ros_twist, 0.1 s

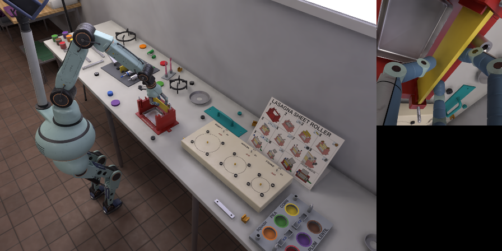R 396 -307 116, 28 -4 -96, 95 -9 28, 42, tips 0 -14 146, 31 18 148, -31 18 148. Base. Camera -470 -1411 1250, 51 51 -69, 70 -71 0

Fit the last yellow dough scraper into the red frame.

twist: {linear: {x: 0.000, y: 0.000, z: 0.000}, angular: {x: 0.00, y: 0.00, z: 0.00}}
gripper: {position: 0.039}
thumb: {thumb_x: 0.000, thumb_y: 0.000, thumb_z: 0.000}
index: {index_x: 0.000, index_y: 0.000, index_z: 0.000}
middle: {middle_x: 0.000, middle_y: 0.000, middle_z: 0.000}
cmd_vel: {linear: {x: 0.000, y: 0.000}, angular: {z: 0.00}}
